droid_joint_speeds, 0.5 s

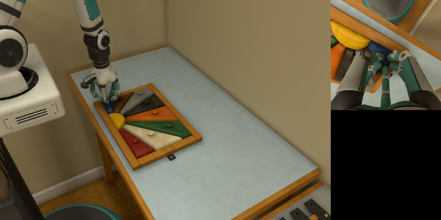R joints -29 35 136 0 9 -35, 355 167 60, 0 0 -100, 42 91 0, 21, tips 0 -20 145, 19 -6 145, 10 15 145, -10 14 145, -17 -6 146. Torso joints 830. Base. Camera 113 -744 763, 37 67 -65, 87 -49 -2

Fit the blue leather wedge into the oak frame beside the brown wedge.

[0.00, -0.57, -0.02, 0.01, 0.59, -0.01, 0.65, 0.000, -0.026, 0.003, 0.024, -0.009, 0.002, 0.016, 0.022, 0.002, -0.015, 0.024, 0.002, -0.026, -0.007, 0.001, 0.000, 0.000, 0.000, 0.000]
